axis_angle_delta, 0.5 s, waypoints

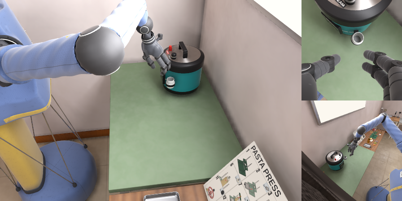R 724 -205 243, 28 13 -95, 51 -86 3, 49, tips 0 -37 177, 15 35 178, -15 35 178. Base. Camera 393 -1173 916, 21 72 -66, 95 -31 -3

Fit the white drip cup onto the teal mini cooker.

done
